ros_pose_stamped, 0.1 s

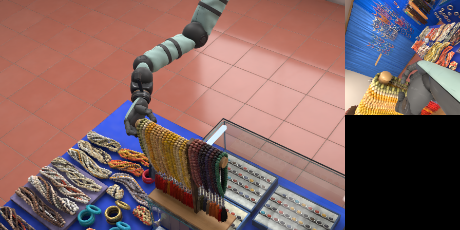R 729 115 248, 29 96 0, 91 -28 -29, 9, tips 15 29 108, 22 64 110, 5 43 74, -11 41 66, -27 38 60. Base. Camera 1458 941 1360, -52 -50 -69, -62 78 -10
pose: {position: {x: 0.7286, y: 0.1145, z: 0.2482}, orientation: {x: -0.625, y: -0.333, z: -0.498, w: 0.500}}
gripper: {position: 0.0092}
thumb: {thumb_x: 0.0155, thumb_y: 0.0293, thumb_z: 0.1082}
index: {index_x: 0.0224, index_y: 0.0639, index_z: 0.1099}
middle: {middle_x: 0.0050, middle_y: 0.0432, middle_z: 0.0743}
ring: {ring_x: -0.0113, ring_y: 0.0406, ring_z: 0.0662}
little: {little_x: -0.0270, little_y: 0.0376, little_z: 0.0596}
base: {forward: 0.0000, left: 0.0000, turn_left: 0.000}

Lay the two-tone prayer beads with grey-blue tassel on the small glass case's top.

pose: {position: {x: 0.7343, y: 0.1310, z: 0.2479}, orientation: {x: -0.626, y: -0.332, z: -0.498, w: 0.499}}
thumb: {thumb_x: 0.0154, thumb_y: 0.0293, thumb_z: 0.1082}
index: {index_x: 0.0224, index_y: 0.0637, index_z: 0.1102}
middle: {middle_x: 0.0050, middle_y: 0.0432, middle_z: 0.0736}
ring: {ring_x: -0.0113, ring_y: 0.0408, ring_z: 0.0663}
little: {little_x: -0.0270, little_y: 0.0376, little_z: 0.0603}
